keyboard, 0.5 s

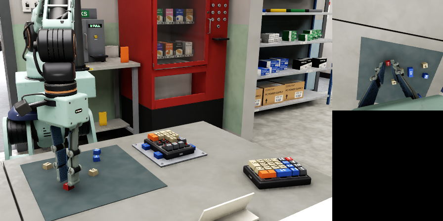R -216 348 682, 0 100 -1, -84 0 54, 22. Camera 385, 0 28 96, 100 0 0

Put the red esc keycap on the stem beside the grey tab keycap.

> f9
